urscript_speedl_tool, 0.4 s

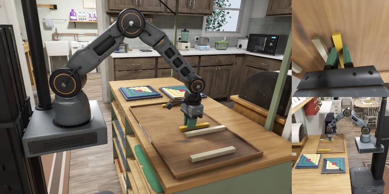R 201 402 740, -1 100 0, -31 0 95, 17. Base. Camera 435, 1 35 94, 100 -2 0

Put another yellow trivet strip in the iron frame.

speedl(in_tool([0.015, 0.080, -0.082, 0.00, 0.00, 0.00]), a=5)
rq_move(255)
set_base([0.000, 0.000, 0.000])
